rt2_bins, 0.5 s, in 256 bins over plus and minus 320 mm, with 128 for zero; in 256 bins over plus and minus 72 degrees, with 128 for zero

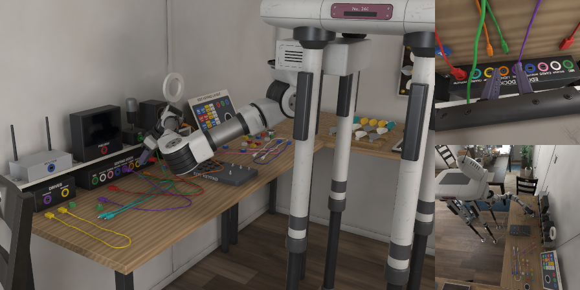R 821 12 75, 55 11 -82, -21 98 -1, 28. Base. Camera -345 1243 665, 53 -79 -30, -83 -56 1

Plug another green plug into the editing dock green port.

0 128 128 120 128 128 129 197 128 128 128
